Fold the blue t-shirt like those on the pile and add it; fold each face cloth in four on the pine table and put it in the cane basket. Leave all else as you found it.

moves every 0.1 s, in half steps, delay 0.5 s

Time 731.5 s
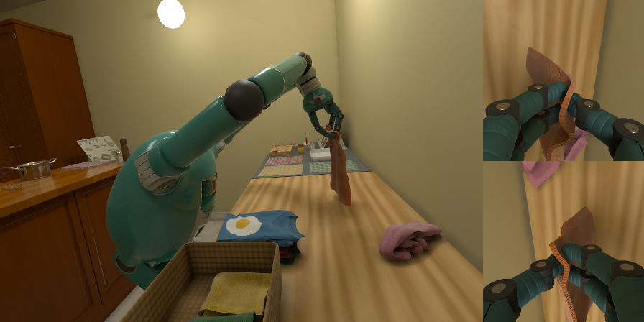C511 R569527454536593492410537522000t500493646i512506647m488506648e501495405 L579527501536593491590463479000t500509646i512496647m488497647e525491571

hold
hold
hold
hold
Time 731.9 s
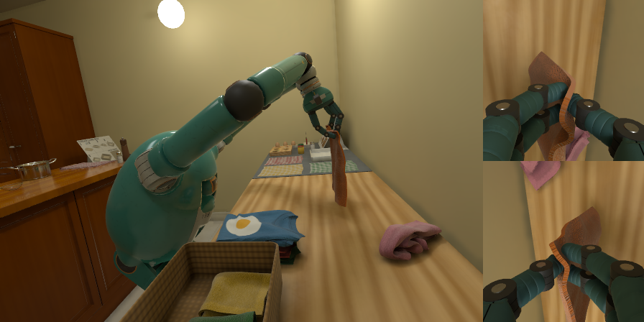C511 R569527454536593491410537521000t500493646i512506647m488505648e501495405 L579527501537593491590462479000t500509646i512496647m488497647e525491571

hold
hold
hold
hold
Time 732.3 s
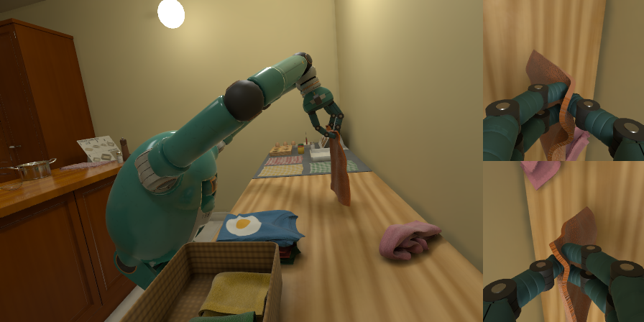C511 R569527454536593491410537521000t500493646i512506647m488505648e501495405 L579527501537593491590462479000t500509646i512496647m488497647e525491571

hold
hold
hold
hold
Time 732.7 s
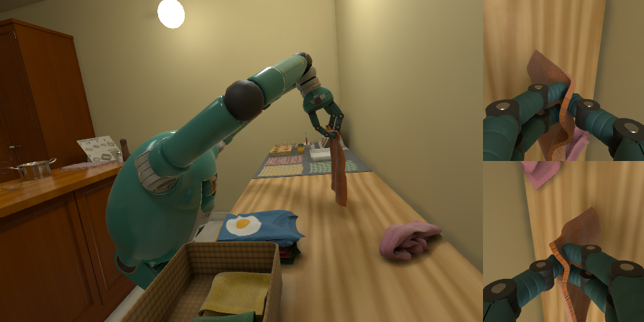C511 R569527454536593491410537521000t500493646i512506647m488505648e501495405 L579527501537593491590462479000t500509646i512496647m488497647e525491571

hold
hold
hold
hold
